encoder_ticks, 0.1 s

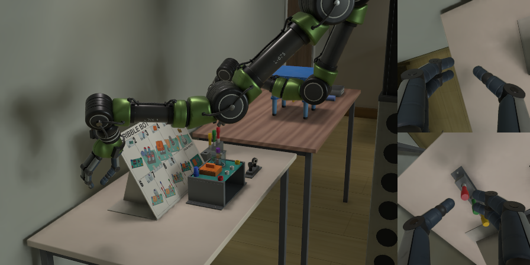R joints -3 13 91 -21 -70 -147, 606 -232 904, 0 0 -100, -87 49 0, 28, tips 0 -24 146, 12 22 146, -12 22 147. L joints 37 41 55 28 -110 31, 638 552 953, 37 11 -92, -33 -91 -24, 30, tips 0 24 145, 12 -23 147, -12 -23 146. Torso joints 694. Base. Camera -260 1708 1579, 42 -85 -32, -90 -43 -2
2016,2196,3089,1804,1248,381,28,0,-24,146,12,22,146,-12,22,147,2464,2514,2679,2366,801,2406,30,0,24,145,12,-23,147,-12,-23,146,694,0,0,2048

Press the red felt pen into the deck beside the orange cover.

2017,2193,3057,1800,1281,394,20,0,-18,146,12,17,146,-12,18,147,2464,2514,2679,2366,801,2406,30,0,23,145,12,-24,147,-12,-23,146,694,0,0,2048
